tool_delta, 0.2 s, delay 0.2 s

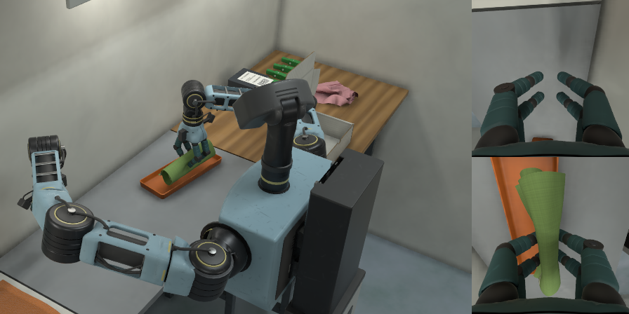R -57 1087 1536, 0 100 0, 78 0 -63, 9, tips 18 -13 128, 19 12 129, -19 12 129, -19 -11 128. L -381 1060 1190, 0 100 0, -84 0 55, 20, tips 19 18 131, 19 -18 131, -19 -18 131, -19 18 131. Base. Camera 1162, 4 57 82, 100 -7 0

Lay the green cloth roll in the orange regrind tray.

R502476522500500501491t500522489i500464475m500466476r500531479 L500500500500500500499t500500500i500500500m500500500r500500500 B500500500
